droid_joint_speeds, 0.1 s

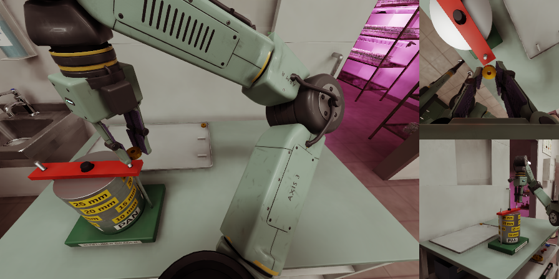R joints 41 118 -41 114 138 -114 -140, 459 137 287, 3 0 -100, 84 -54 2, 26. Torso joints 609. Base. Head -3 40. Camera 241 -4 489, 76 -4 -64, -5 -100 0

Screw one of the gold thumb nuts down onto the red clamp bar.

[-0.04, 0.00, -0.03, 0.01, 0.04, 0.04, 0.04, 1.00, 0.000, 0.000, 0.000, 0.00, 0.00, 0.00]
